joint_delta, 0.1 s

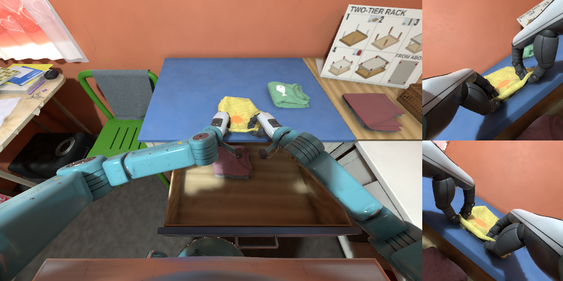R joints 24 36 -31 120 9 -50 46, 551 -155 801, 39 27 -88, 90 10 42, 6, tips 15 37 124, 21 57 125, 4 59 126. L joints 58 14 -77 102 -9 -69 82, 555 -60 800, 39 -27 -88, -90 10 -43, 4, tips 15 -39 124, 21 -57 125, 5 -58 125. Torso joints 211. Base. Head 0 55. Camera 182 0 1254, 57 0 -82, 0 -100 0

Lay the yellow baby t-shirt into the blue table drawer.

R508508496506520483495513t500492501i500506501m500504500 L505501505507531491486516t500509501i499493501m499494500 B500500500 E500500
